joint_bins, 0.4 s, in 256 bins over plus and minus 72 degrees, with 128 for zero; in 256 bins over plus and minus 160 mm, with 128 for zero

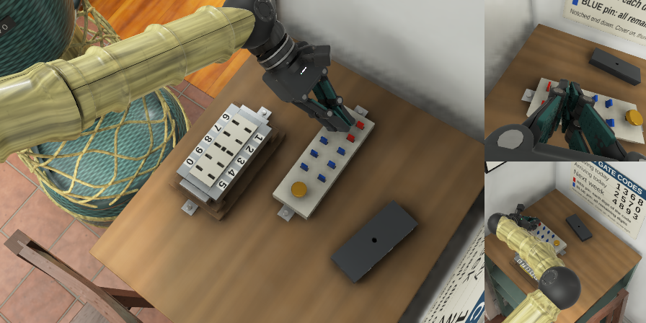R joints 111 -8 66 98 55 67 107, 707 355 61, 73 18 -66, 25 -97 0, 3. Torso joints 593. Camera 954 64 858, -34 14 -93, 62 77 -11

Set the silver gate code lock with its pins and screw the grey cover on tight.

132 131 132 130 133 129 124 0 128
